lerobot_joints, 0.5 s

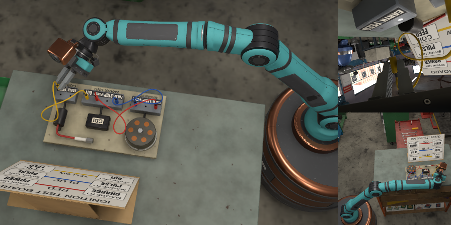R joints -19 39 58 70 58 -85, 1018 510 120, 21 91 -35, -97 23 1, 11. Base. Camera 414 952 1436, 15 -36 -92, -90 -43 1
{"j1.pos": -18.6, "j2.pos": 38.5, "j3.pos": 58.4, "j4.pos": 70.4, "j5.pos": 58.0, "j6.pos": -85.4, "grip.pos": 10, "forward.pos": 0.0, "left.pos": 0.0, "turn_left.pos": 0.0}

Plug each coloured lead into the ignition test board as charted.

{"j1.pos": -18.4, "j2.pos": 39.3, "j3.pos": 60.0, "j4.pos": 72.0, "j5.pos": 57.3, "j6.pos": -88.1, "grip.pos": 0, "forward.pos": 0.0, "left.pos": 0.0, "turn_left.pos": 0.0}
